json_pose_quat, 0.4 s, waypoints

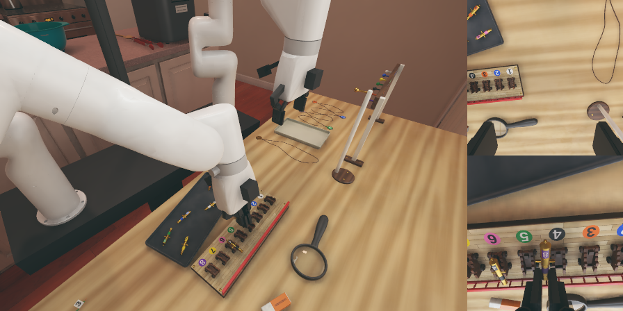R 496 -18 69, 29 1 -96, -3 100 0, 6. L 447 201 255, 0 0 -100, 0 100 0, 89. Camera 706 -270 545, -53 55 -65, 71 70 1
{"right": {"position": [0.496, -0.018, 0.069], "rotation": [0.145, -0.014, 0.989, 0.003], "gripper": 0.006}, "left": {"position": [0.447, 0.201, 0.255], "rotation": [0.000, 0.000, -1.000, 0.000], "gripper": 0.089}}

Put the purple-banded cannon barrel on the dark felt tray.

{"right": {"position": [0.421, -0.056, 0.059], "rotation": [0.139, 0.067, 0.988, -0.010], "gripper": 0.000}, "left": {"position": [0.447, 0.201, 0.254]}}
